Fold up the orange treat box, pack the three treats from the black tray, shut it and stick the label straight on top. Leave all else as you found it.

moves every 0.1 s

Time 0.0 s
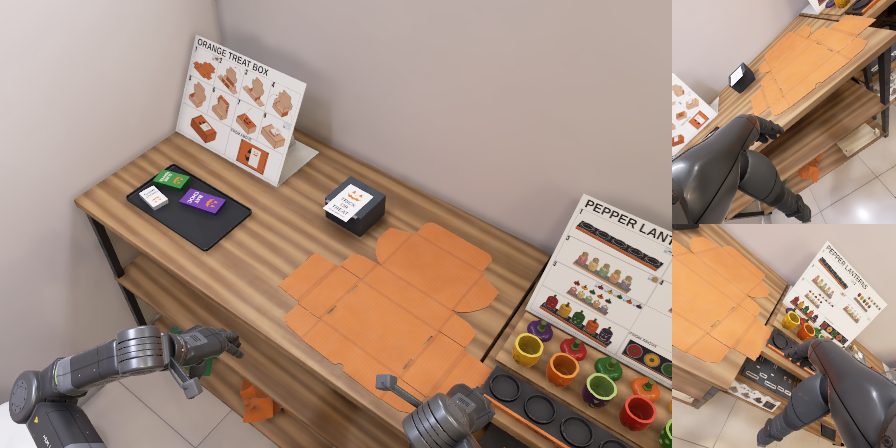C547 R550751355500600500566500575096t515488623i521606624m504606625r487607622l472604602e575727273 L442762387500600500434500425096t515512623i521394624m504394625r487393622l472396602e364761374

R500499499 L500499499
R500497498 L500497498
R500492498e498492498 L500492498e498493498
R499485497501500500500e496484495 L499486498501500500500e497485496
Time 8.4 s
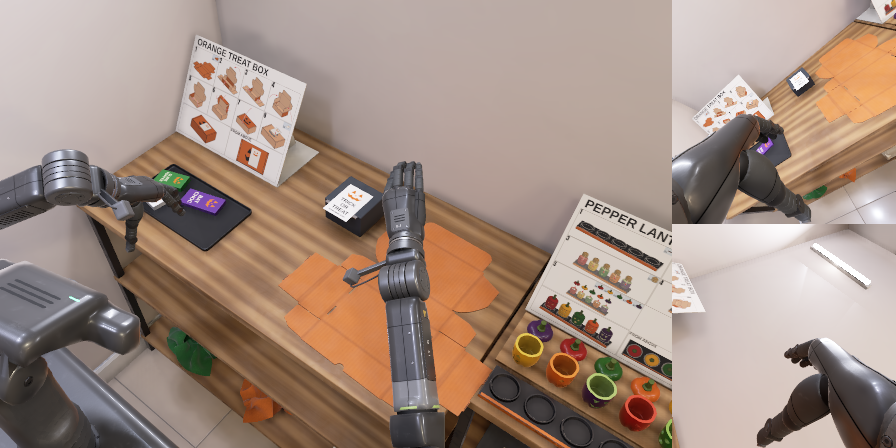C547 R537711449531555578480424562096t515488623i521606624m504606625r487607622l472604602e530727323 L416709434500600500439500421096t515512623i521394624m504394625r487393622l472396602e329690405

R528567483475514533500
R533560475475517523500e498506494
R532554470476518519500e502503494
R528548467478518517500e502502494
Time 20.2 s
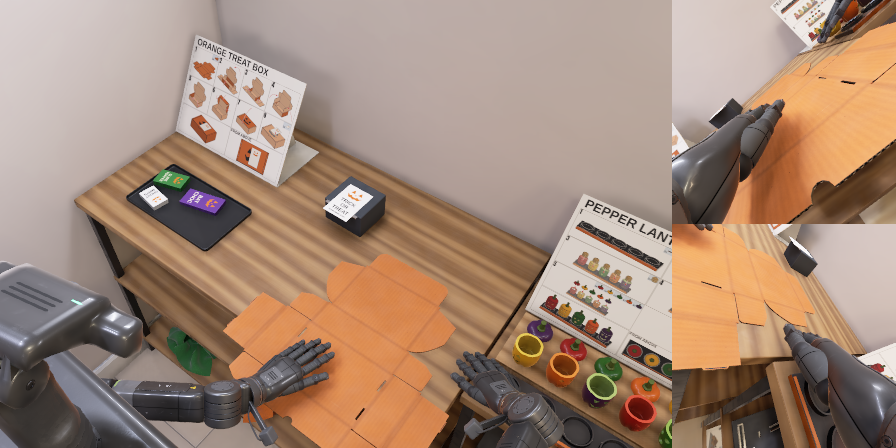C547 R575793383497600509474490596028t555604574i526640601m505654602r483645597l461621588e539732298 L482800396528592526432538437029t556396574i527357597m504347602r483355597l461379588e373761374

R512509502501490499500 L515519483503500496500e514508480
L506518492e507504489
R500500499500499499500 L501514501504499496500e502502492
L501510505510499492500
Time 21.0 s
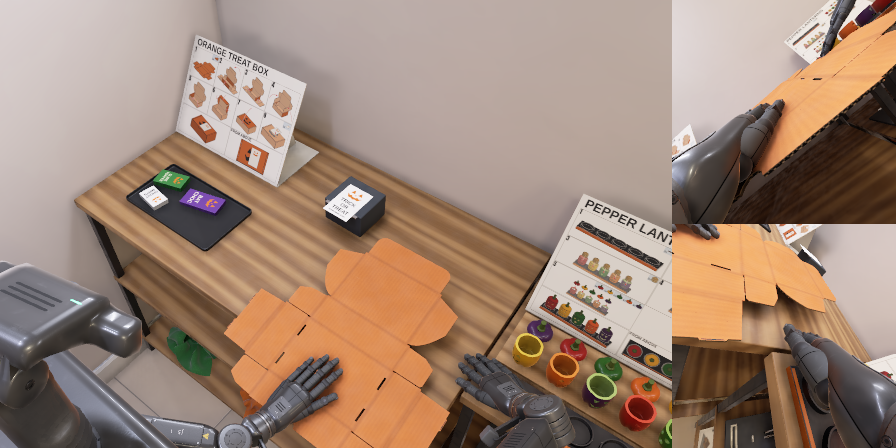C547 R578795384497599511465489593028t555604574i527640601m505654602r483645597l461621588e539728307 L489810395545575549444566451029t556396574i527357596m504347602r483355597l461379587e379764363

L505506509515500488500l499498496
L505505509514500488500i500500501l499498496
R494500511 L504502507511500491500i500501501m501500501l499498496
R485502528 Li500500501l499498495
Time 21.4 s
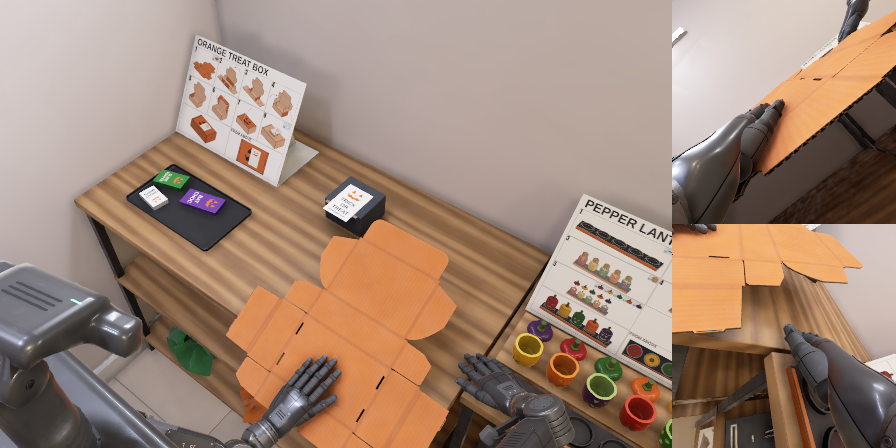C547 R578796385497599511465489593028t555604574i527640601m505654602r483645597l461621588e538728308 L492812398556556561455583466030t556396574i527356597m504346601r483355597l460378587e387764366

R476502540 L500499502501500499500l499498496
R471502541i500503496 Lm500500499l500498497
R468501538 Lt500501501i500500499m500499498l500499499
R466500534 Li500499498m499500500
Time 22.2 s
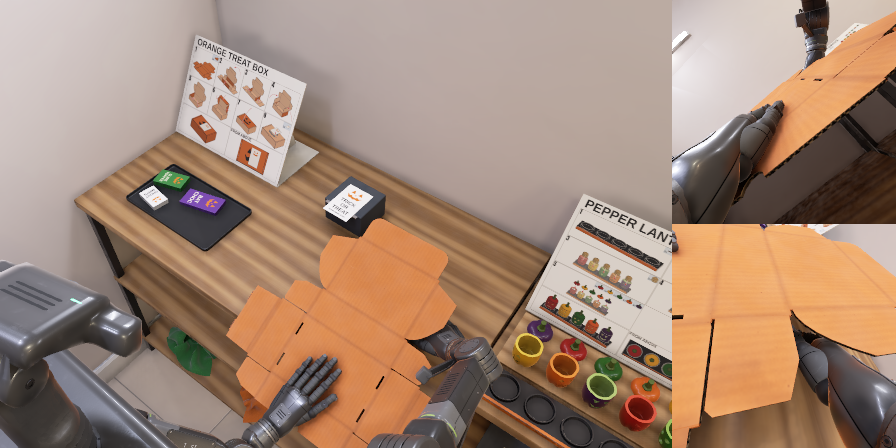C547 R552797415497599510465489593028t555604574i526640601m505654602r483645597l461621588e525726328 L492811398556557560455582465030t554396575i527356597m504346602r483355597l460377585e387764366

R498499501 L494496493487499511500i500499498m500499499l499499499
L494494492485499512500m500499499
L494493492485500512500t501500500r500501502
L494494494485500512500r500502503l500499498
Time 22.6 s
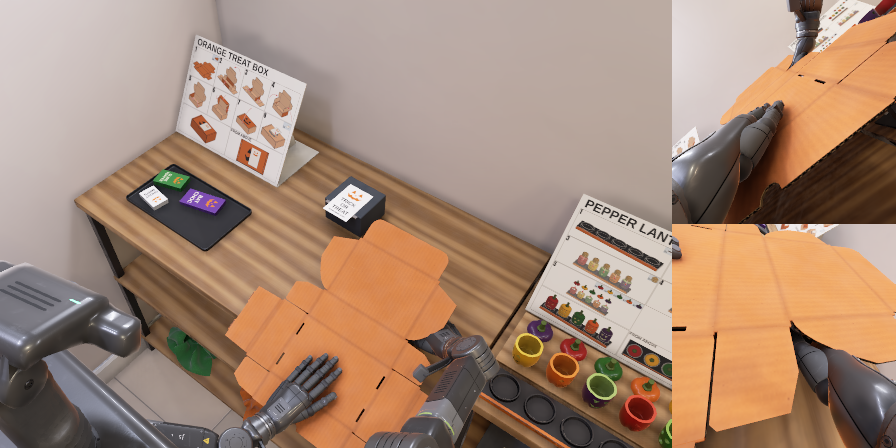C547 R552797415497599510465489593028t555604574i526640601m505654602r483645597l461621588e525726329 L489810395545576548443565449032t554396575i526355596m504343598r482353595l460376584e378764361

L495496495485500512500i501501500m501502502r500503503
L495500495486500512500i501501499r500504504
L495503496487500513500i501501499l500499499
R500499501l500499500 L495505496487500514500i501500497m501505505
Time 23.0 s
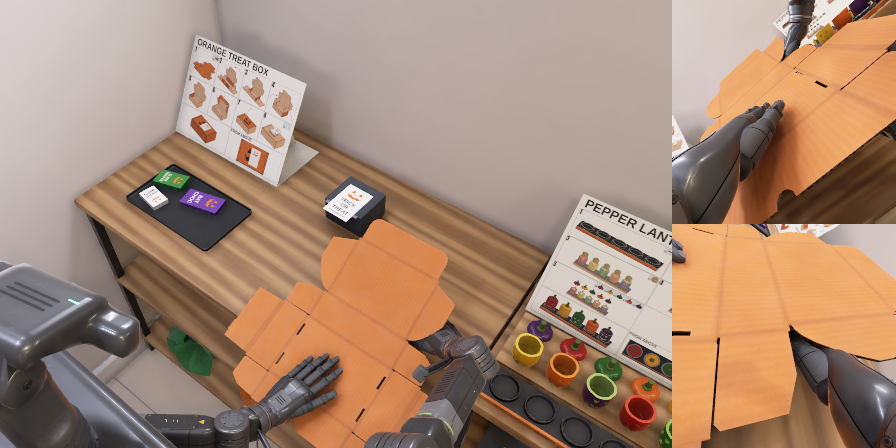C547 R552798415497599510465489593028t555604574i526640601m505654602r483645597l461621587e525726329 L487807392533588533435547440033t555396575i527354594m504342595r482352593l460377586e376764360

R499494500499499500500 L495507495486500514500i501500498r500505505e507498517
R497486497498498500500 L495508496485500515500i501500497r500505506l500499498
R498486497498498499500l499504495 L496509497487500513500i501504503m501509511
R499492499t502500500 Li501507507m501510513r500508510l500501500
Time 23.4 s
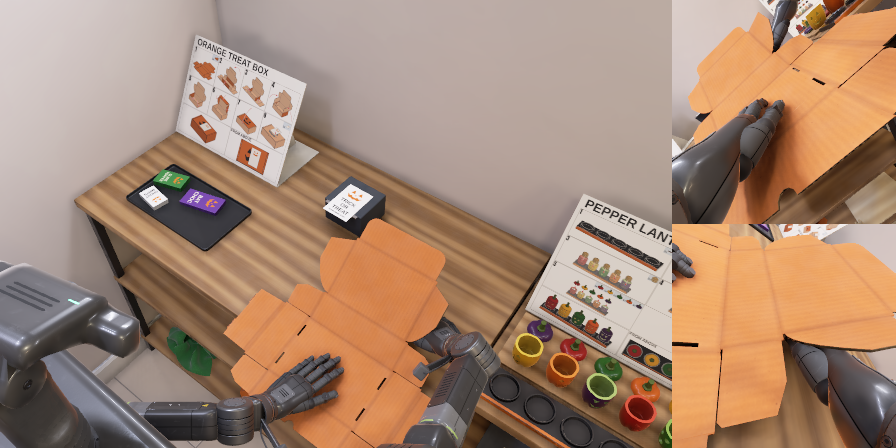C547 R551794414497600509463491593028t555604574i526641601m505654602r483645597l461619590e527728325 L485806390522595522431531435036t555396575i527352588m503339591r481349589l460376584e378764365

Rl499504495 L497512499i501504506m502512515r501509511
Rt500501500 Li501504506m502512515r501509512l500501501
Rt500500499 Li501504506m502513515r501509512l500500499
R499498501t499501499 Li501504506m502513516r501510512
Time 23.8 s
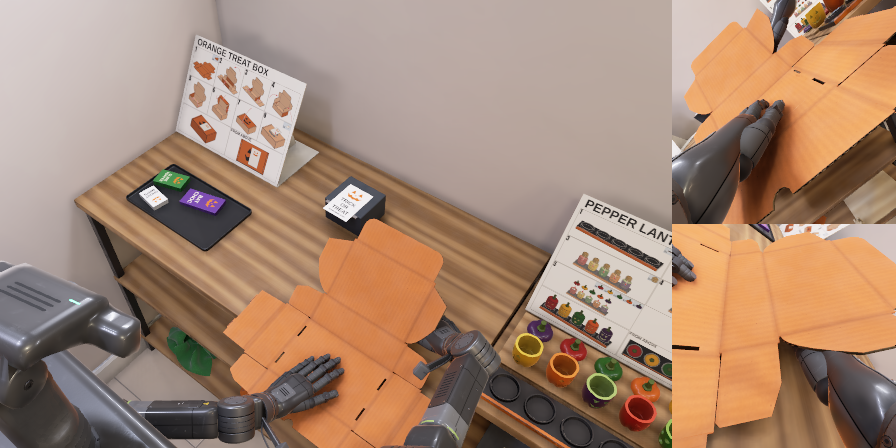C547 R551794414497600508463491593029t556604575i526641601m505654602r483645597l461620588e527728324 L485805390521595521431530435034t555396575i527354591m503341594r481351592l460378586e379764365

Rt495502500 Li501504506m503513516r502511513
R498497499t499501500 Li500505506m503514515r502511512l500499498
R493487491498496499500t499500500e512503482 Li500505506m503514515r502512513l500499498
R486478482496492498500t503499500 Li500505506m502515516l500499497
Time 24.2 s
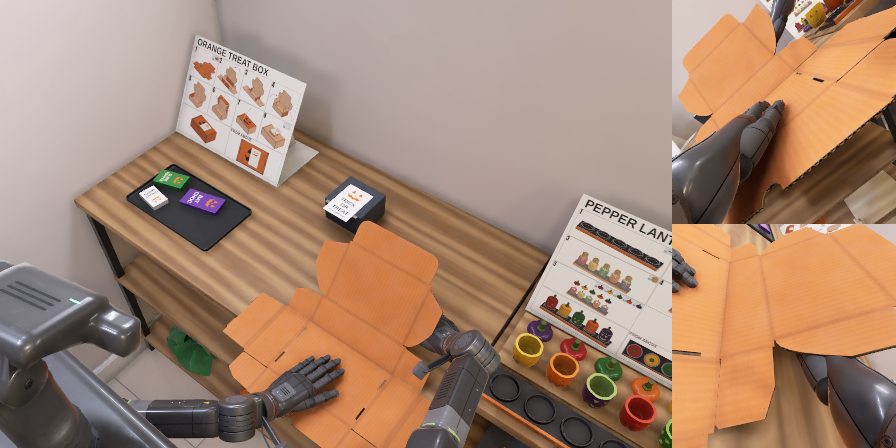C547 R550792413497600507461492592028t554605575i526641601m505654602r483645597l461620588e529729321 L486805391521595521431530435032t555396575i527355594m504344598r482353595l460378587e379764365

R483478479495487498500t503499500 Li500504506m502514515r502512512l500498496
R482485480496485498500 Li500504506m502515516l499497495
R480493477497488498500t499500499 Li500503504m503516516
R476500472498492499500t500500499 Li500505506m503517516r502512512l499498497
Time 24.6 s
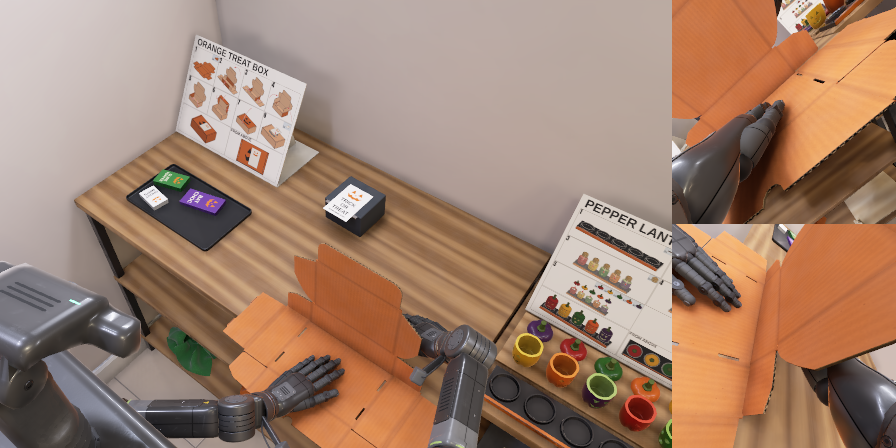C547 R542785403500600502445499583027t553605575i526641601m505654602r483645597l461620588e534731312 L486805391522595521431530435031t555396575i527355595m504345600r482354597l460377586e379764366

R475508467499497500500t504499499 Lm503516516r502512512l500499499
R475513467499501500500t504499499 Li499505506m503517516
R476519468499503500500 Li499505505m503517516r502512511
R478522472500503500500t506498500 Li499504505l500498498
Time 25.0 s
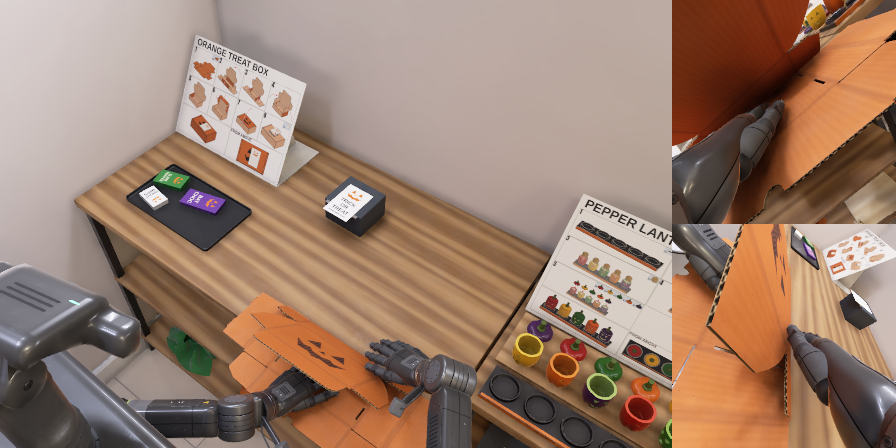C547 R532790389500600500445500584026t550606573i526641601m505654602r483645597l461621588e535738295 L486805391522595521431531435031t555396575i527356596m504345600r482355597l460377585e379764366

R487516483t507497501 Li499504505m503518516r502512511
Rt512495502 Li499505505
R497508497t516494503i504502497 L496516498493500507500i499504504
Rt517493504 Lm502517516
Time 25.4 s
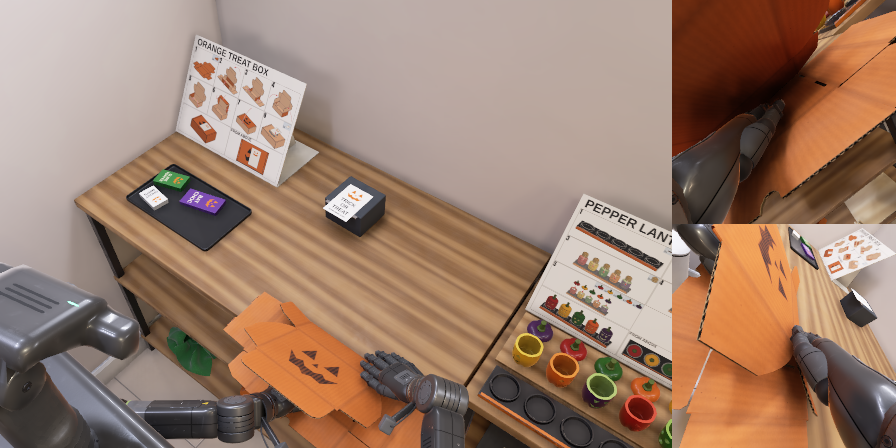C547 R529792385498600502448497585024t544608571i523642599m505654602r483645597l461621588e535740290 L486805390522595521431531435030t555396575i527357597m504347602r482356598l460376584e378764365

Rt518492504i505502496
Rt518491505i505502496
Rt520490505i505502496
Rt521490505i505502496
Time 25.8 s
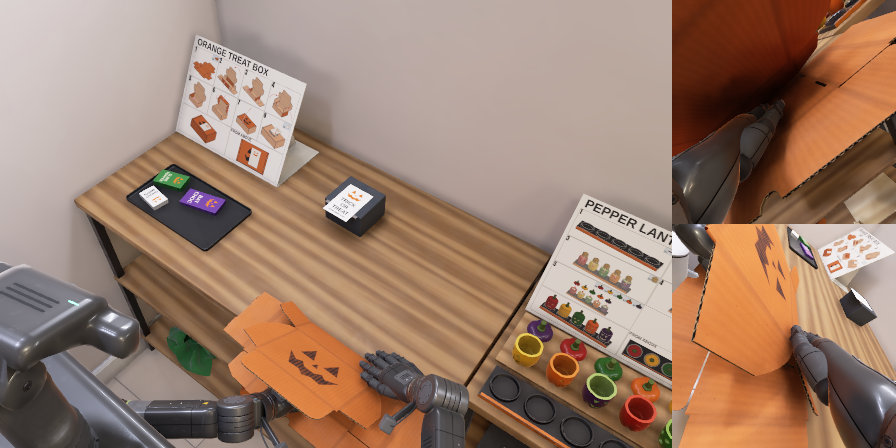C547 R529792386498600502449497586025t546608571i526642598m505654602r483645597l461621588e535740290 L486805390523595521431531435030t555396575i527357597m504346602r482356598l460376584e378764365

Rt522489505i504502495
Rt522489505i503502495 Lr503510510
Rt521488505i502503494 Li499503503
Rt522487506i501503493
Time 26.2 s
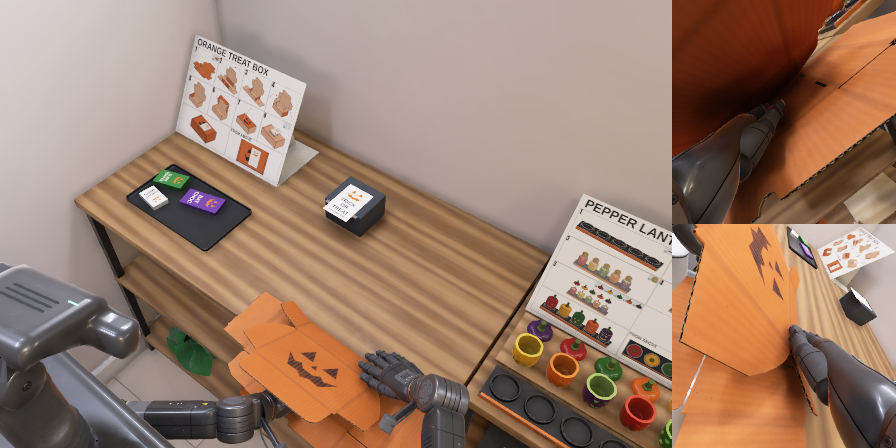C547 R529792386497600502449497586026t548607573i529643598m505654602r483645597l461621588e535740290 L486805390523595521431531435030t555396575i527357597m504346602r482356599l460376584e378764365

Rt524485505i500503494 Lr503509509
R499507499t526484504i498500499
R505499506498495497500t524485504i497498503
R511491514t522486503i498499503 Lm502517515
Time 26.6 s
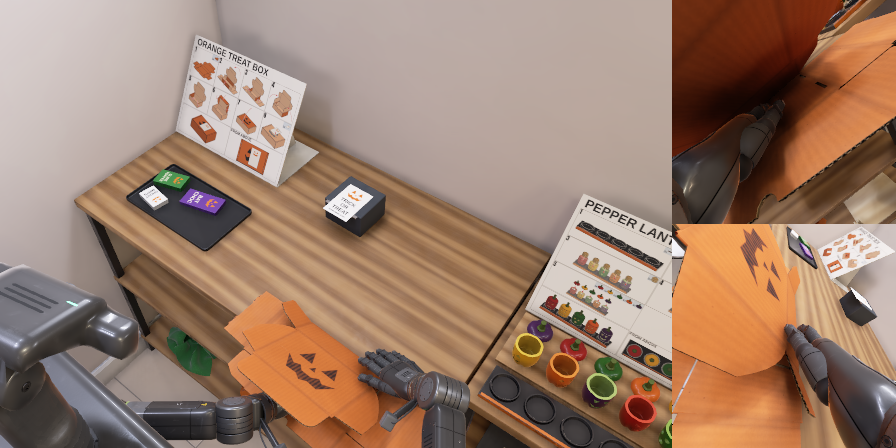C547 R530791387497600501448498585031t558603575i528645594m505654602r483645597l461621588e535739292 L485805390523595522431531435029t555396575i527357597m505347602r483356599l460376584e378764365

R517488522499495496500t519487503i499499503 Li499502502r502508508
R521489528500495497500t511491502
R524490530501495498500t506494501
R523492530t499500501i500501499 Lm501517515
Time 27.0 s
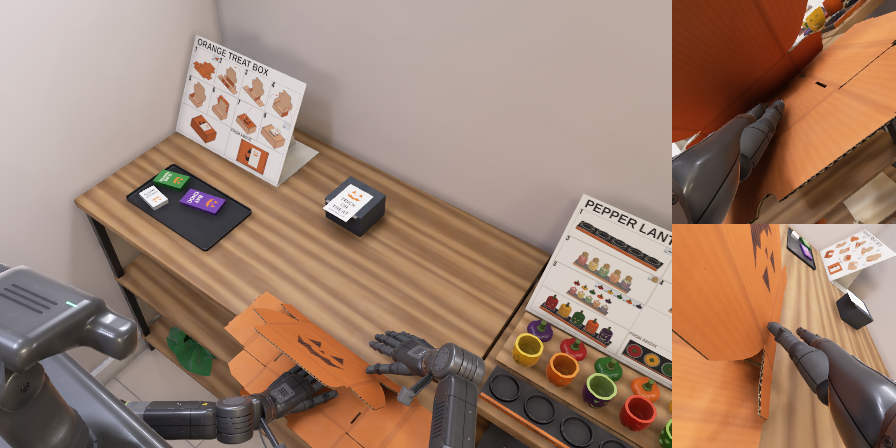C547 R537786396499600500443499582043t575591578i527644597m505654602r483645597l460621588e535734305 L485805390523595521431531435030t555396575i527357597m505347602r483356598l460376584e378764365

R521496527501502500500
R519500524502508501500t494505499l500499500 Lr502507507
R518506521503513501500t493506498
R518508516503514501500t487509497 L497515500
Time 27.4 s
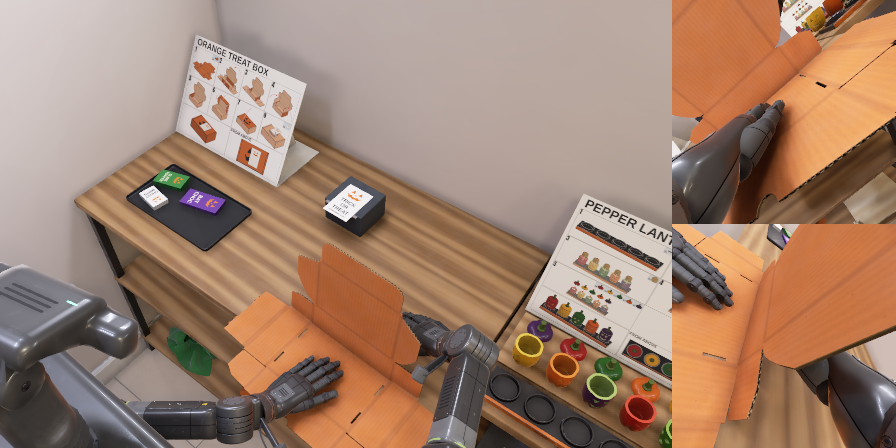C547 R545786407498600503451497587039t570595577i527645595m505654602r483645597l461619590e533730316 L485805390523595521431531435030t555396575i527357597m505347602r483356598l460376584e378764365

R529502502502508500500t488508498l499504495 L497511500495500505500
R542493488500501499500t489506499 L498506500498500503500
R546489477499497499500 L499500500500499501500i499502503r501506506
R544489470499496499500t497502499 L498495500500501500500i499500501m500516514
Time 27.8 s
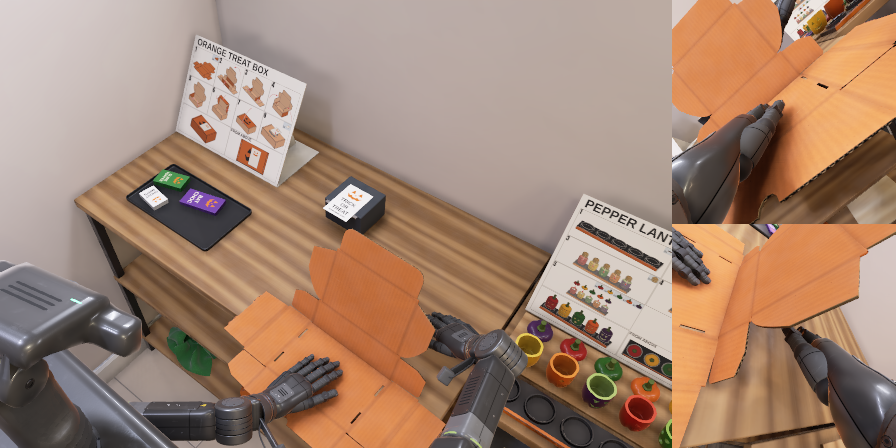C547 R561785403498600504455496589031t557603575i527645595m505654602r483645597l460621588e535725317 L486804390525594524431534436026t555396575i526359599m505351607r484360603l460376584e377764364

R541490467499496499500t499501499 L493490503499507502500i500498498r500503503
R537489467499496499500t501500499 L487487507498513504500i501498497m500510507r499496496
R521489465499496499500t499500500 L485485509498516505500m499502502r499493493
R504490461499497499500t501500500e517510452 L484484509498517505500m499497498r499494493
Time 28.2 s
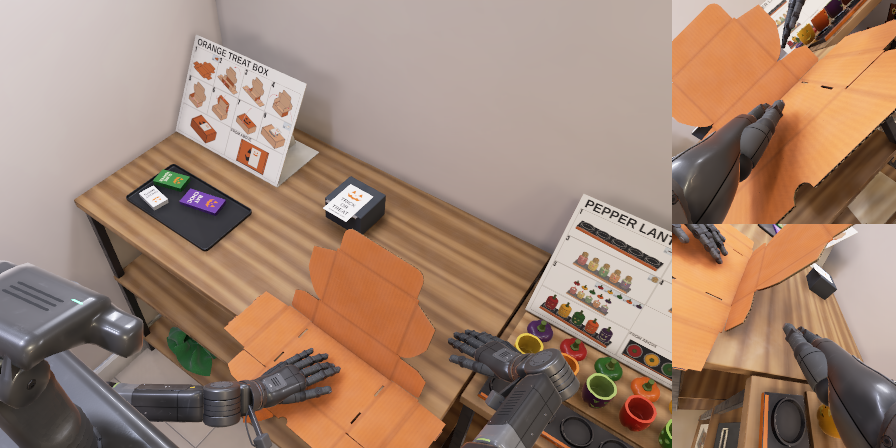C547 R576780389499600503450497587030t556604574i527645595m505654602r483645597l460621588e541720312 L481799392525595520421531448022t555396575i527357597m505363616r483358601l460376584e371760375

R486492461499497500500t499500500e512517441 L484485508498517505500m499488491
R472492462499496500500 L482486508498517505500m500488489
R463493464499496500500 L482487508498517504500m500490490
R462493464499496500500 L481487509498517504500m500495494
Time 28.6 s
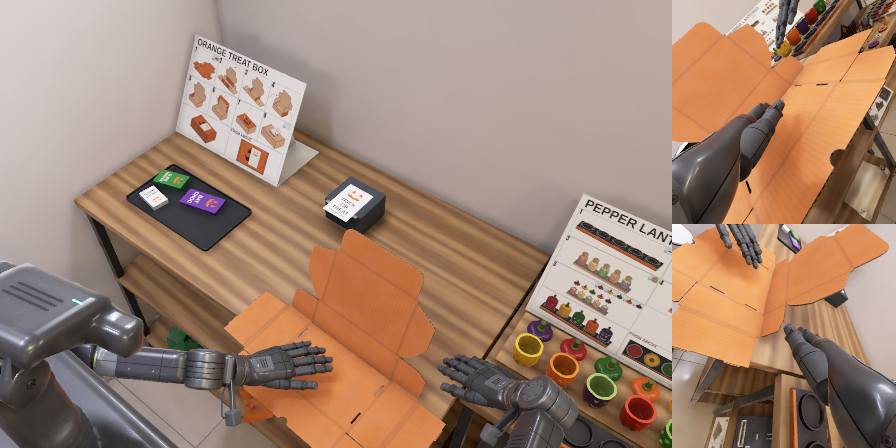C547 R567777373501600502446499584030t555604574i527645595m505654602r483645597l460621588e544727287 L475793395522597512408525469028t555396575i527357597m505349605r483356597l460376584e363749393

R471494474t501500500 L481488510499517505500
R487497490499499501500 L483489510499517505500
L484490511498518505500
L485489512498518505500
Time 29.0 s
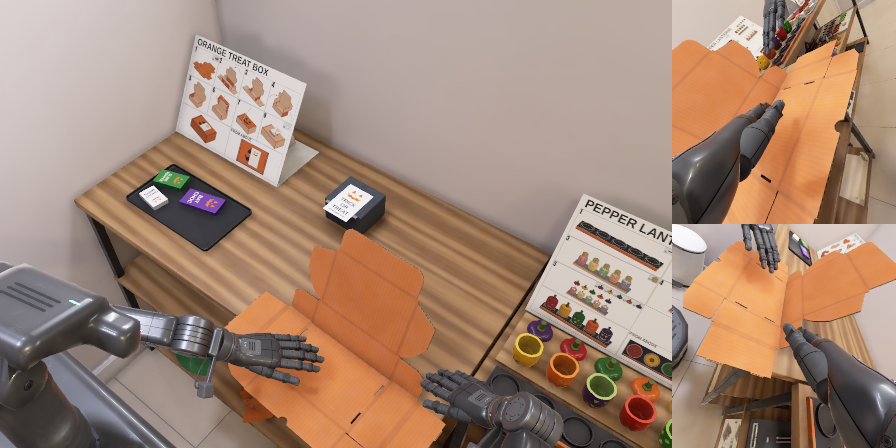C547 R560776366500600501443500582030t556604574i527645595m505654602r483645597l460621588e544728278 L467788399517598505402518494030t555396575i527357597m504347602r483356597l460376584e358733407

L486489512498518505500
L487489511498517504500
L489488511498517504500e504466520
L490489511499517505500
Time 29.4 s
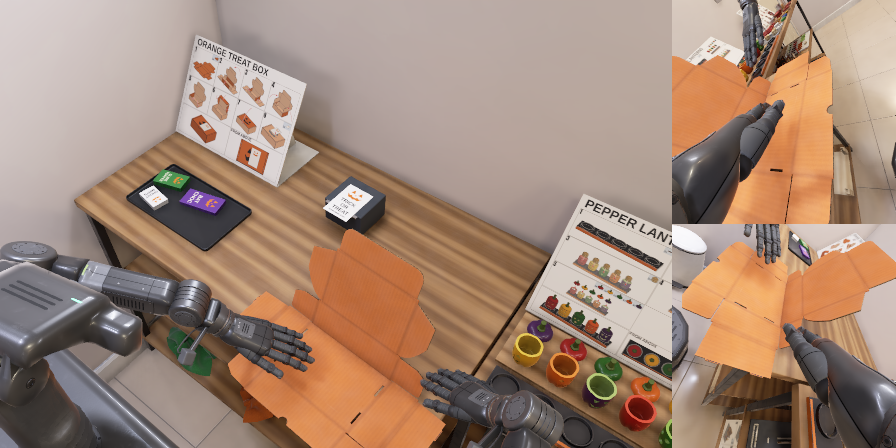C547 R560776366500600500443500583030t556604574i527645595m505654602r483645597l460621588e544728278 L461784404511599500403511520030t555396575i527357597m504347602r483356597l460376584e358718417

L493492507499512504500
hold
L499498500499501500500
hold
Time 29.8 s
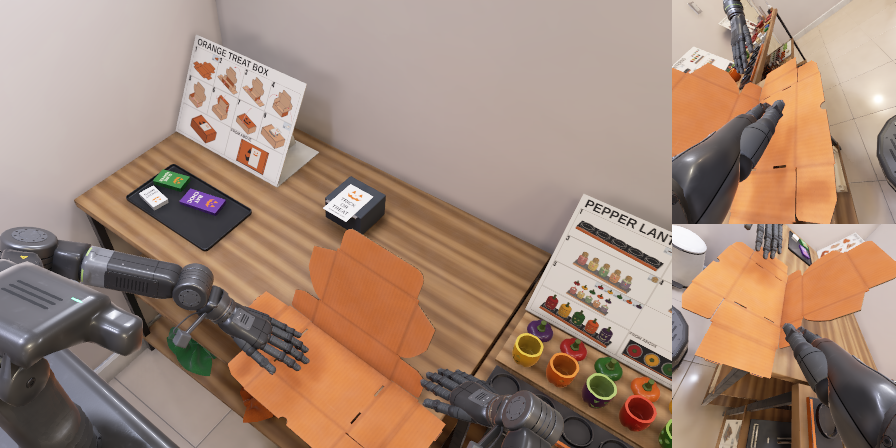C547 R560776366500600500444500583030t556604574i527645595m505654602r483645597l460621588e544728278 L459782406508600498405508530030t555396575i527357597m504347602r483356597l460376584e359714419

R499499499
Rl500500499
Rt505496502i499497503m500499501
Rt520476515i497488513m500492508r500496504
Rt519446533i496478520m499476517r502487512l502500501
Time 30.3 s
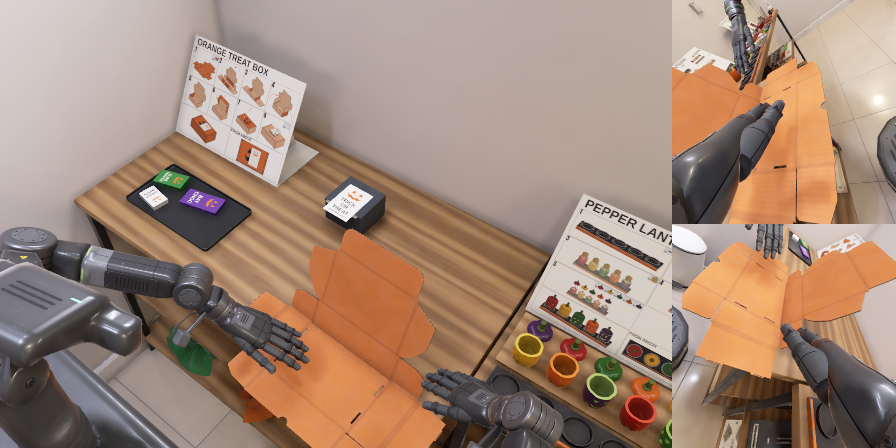C547 R560776366500600500443500583033t563598578i526641600m505651604r483644598l461619590e544728278 L459782406508600497405509530030t555396575i527357597m504347602r483356597l460376584e359714419

Rt493420545i496469523m499462520r504473520l506494506
Rt447410536i497477515m500465514r504473518l509489510
Rt443435518i498482509m500477506r503478511l509487510
Rt463463502r501486505
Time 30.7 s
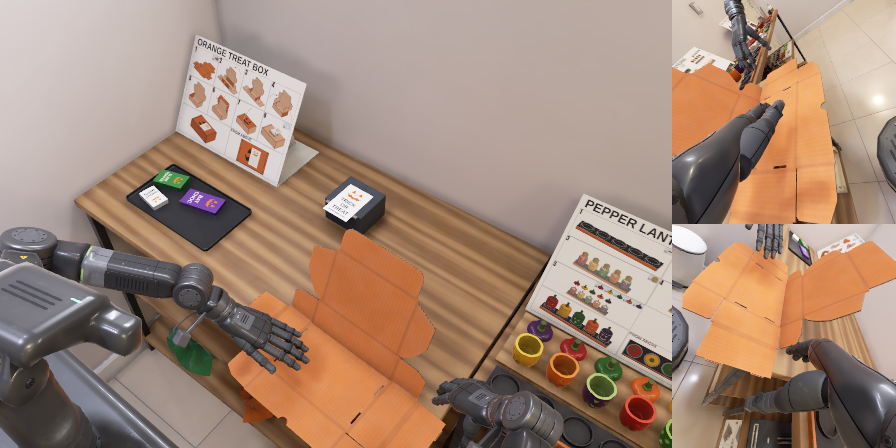C547 R560776366500600500443500582093t532502626i522610622m504610625r487614619l470609599e544728278 L459782406508600497405509530030t555396575i527357597m504347602r483356597l460376584e359714419

Rt488485497l502496503
Rt493494498 Ll499499498
Rt494498499l501499501 Lt506503502i499502504m500501501
Lt521524514i498508509m500509508r500503504l500499499
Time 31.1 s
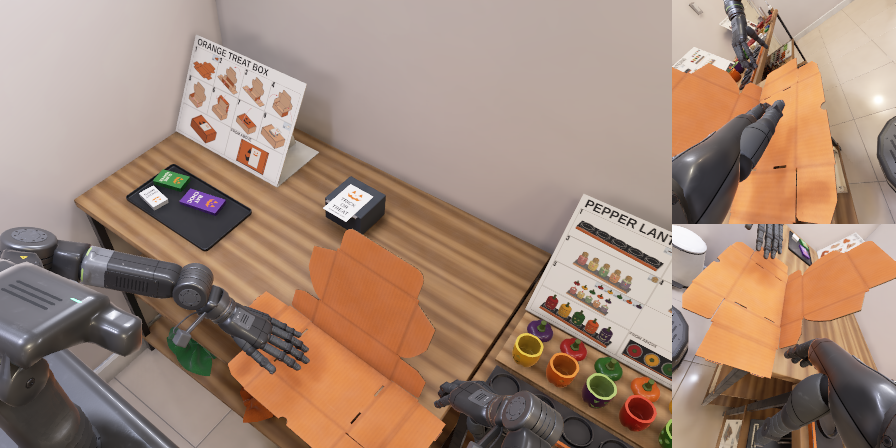C547 R560776366500600500444500583096t516488623i521605624m504607625r487607621l472605602e544728278 L459782406508600497405509530030t556397575i527357597m504347602r483356597l460377585e359714419

Lt520553533i496522520m500523517r502510510l502502503
Lt493580544i495531522m499532519r503524519l506507508
Lt448591536i497523516m499534514r504530519l509515514
Lt446565518i498514507m500522507r503519511l509516514
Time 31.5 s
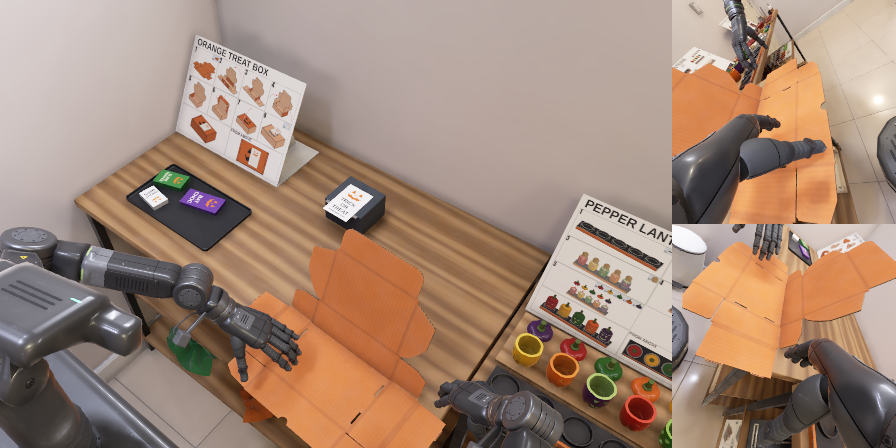C547 R560776366500600500444500583096t515488623i521605624m504607625r487607621l472604602e544728278 L459782406508600497405509530077t558475622i522386621m504380623r486378616l466384593e359714419

Lt461532503i499508503m500513502r502515506
Lt485515497l503505504
Lt492507498
Ll501501501e499506497
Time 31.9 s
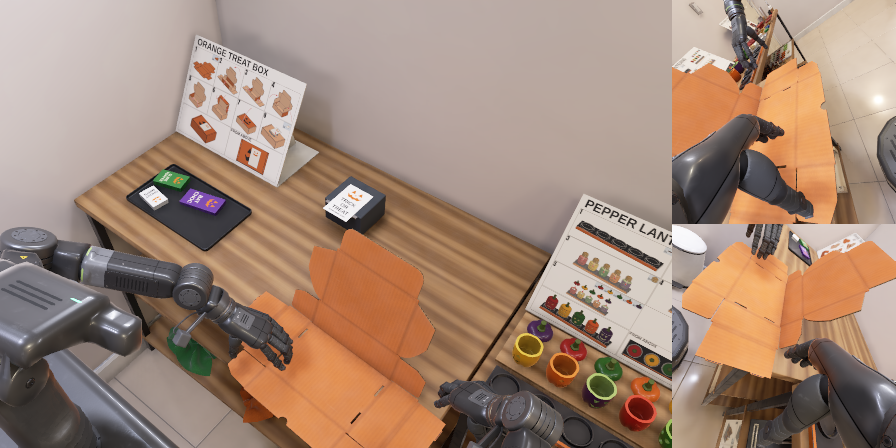C547 R560776366500600500444500583096t515488623i521605624m504607625r487607621l472604602e544728278 L459782406508600497405509530096t518511624i521398625m504393625r488393622l471395602e359714419

Ll501501500e496515492
Le495522487
Le496525485
Le497525484
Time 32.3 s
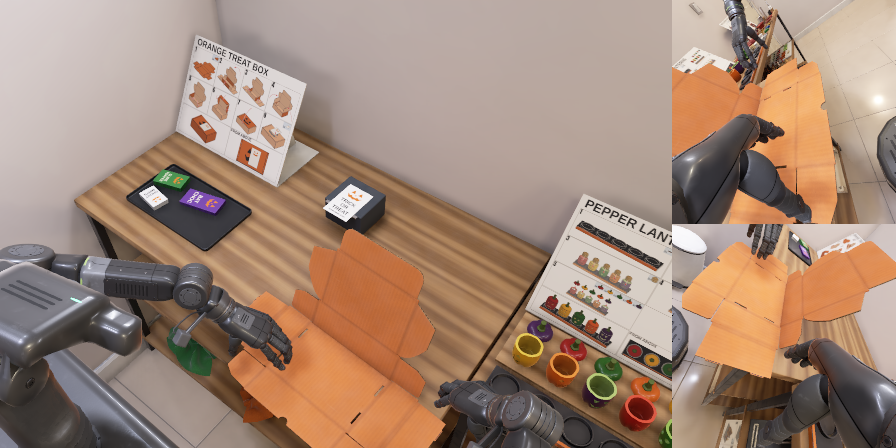C547 R560776366500600500444500583096t515488623i521605624m504607625r487607621l472604602e544728278 L460781406508600497405509530096t516512623i521398625m504393625r488393622l473399604e357722414

L500500499e498525483
Le500526482
Le501527480
Le503527478
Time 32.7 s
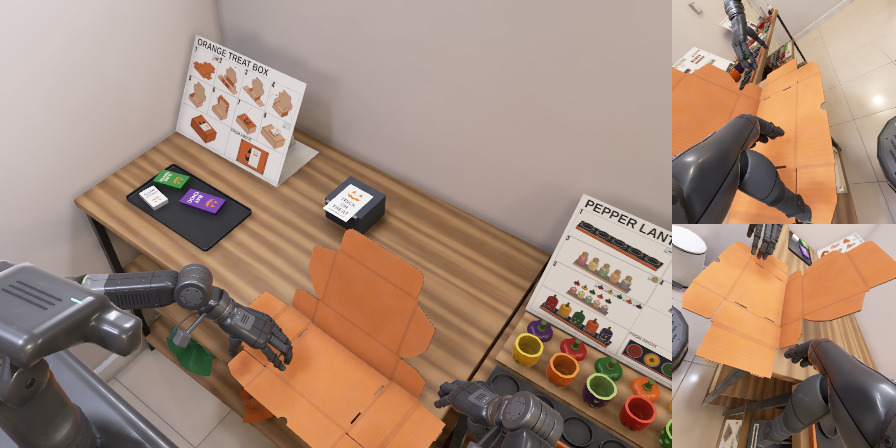C547 R560776366500600500444500583096t515488623i521605624m504607625r487607621l472604602e544728278 L460782406508600497405509530096t516512623i521398625m504393625r488393622l473399604e357733407

Le505528476
Le508528475
Le510528473
Le513528472
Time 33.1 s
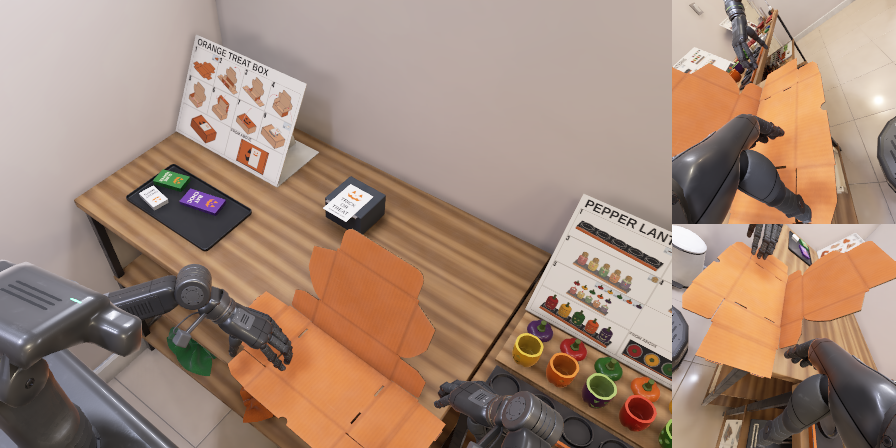C547 R560776366500600500444500583096t515488623i521605624m504607625r487607621l472604602e544728278 L460782406509600497405509530096t516512623i521398625m504393625r488393622l473399604e360745396

Le516527471
Le520525470
Le521522471
L499499500
